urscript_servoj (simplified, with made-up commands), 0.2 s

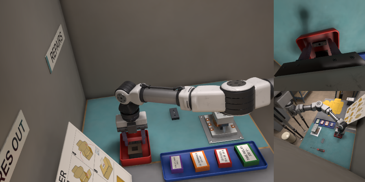R joints -25 95 101 59 -100 -83 -122, 901 -47 17, 0 0 -100, -100 1 0, 56. Torso joints 620. Base. Camera 846 821 785, 2 -85 -53, -99 6 -13
servoj([-0.4325, 1.6618, 1.7639, 1.0252, -1.7520, -1.4491, -2.1373])
rq_move(126)
set_torso([0.620])
set_base([0.000, 0.000, 0.0000])

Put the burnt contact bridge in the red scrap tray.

servoj([-0.4358, 1.6920, 1.7361, 1.0261, -1.7625, -1.4882, -2.1369])
rq_move(47)
set_base([0.000, 0.000, 0.0001])
